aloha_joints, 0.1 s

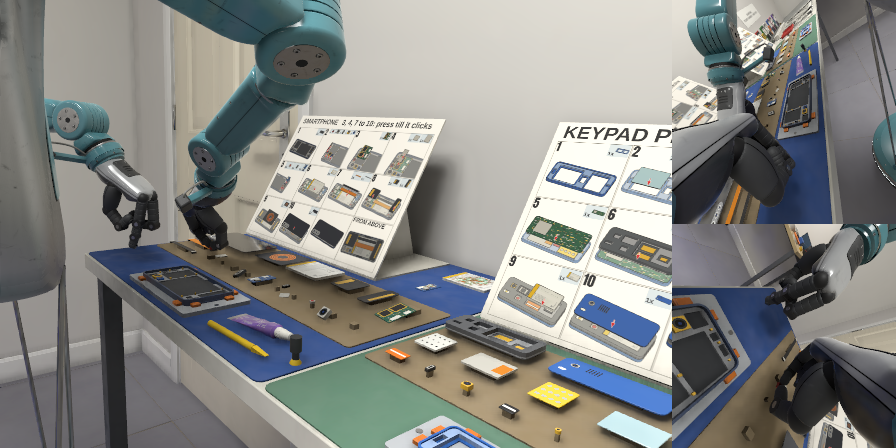R joints 82 -2 -118 81 44 -23 13, 424 155 27, 37 7 -92, -11 99 3, 0, tips 18 36 107, 19 54 108, 7 44 68. L joints -2 65 -28 133 50 -47 -5, 305 217 42, 0 0 -100, -59 81 0, 0, tips 21 -44 80, 17 -48 124, 6 -44 75. Torso joints 335. Base. Camera 24 -680 252, 61 77 -19, 78 -62 4
[-0.031, 1.128, -0.491, 2.317, 0.872, -0.819, -0.090, 0.00, 0.021, -0.044, 0.080, 0.017, -0.048, 0.124, 0.006, -0.044, 0.075, 1.437, -0.037, -2.052, 1.417, 0.776, -0.404, 0.229, 0.00, 0.018, 0.036, 0.107, 0.019, 0.054, 0.108, 0.007, 0.044, 0.068, 0.335, 0.000, 0.000, 0.000]

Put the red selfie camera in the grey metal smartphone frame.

[-0.031, 1.126, -0.492, 2.316, 0.871, -0.819, -0.090, 0.00, 0.021, -0.044, 0.080, 0.017, -0.048, 0.125, 0.007, -0.044, 0.075, 1.408, 0.006, -1.983, 1.446, 0.755, -0.423, 0.292, 0.00, 0.018, 0.039, 0.105, 0.020, 0.051, 0.107, 0.006, 0.043, 0.069, 0.336, 0.000, 0.000, 0.000]
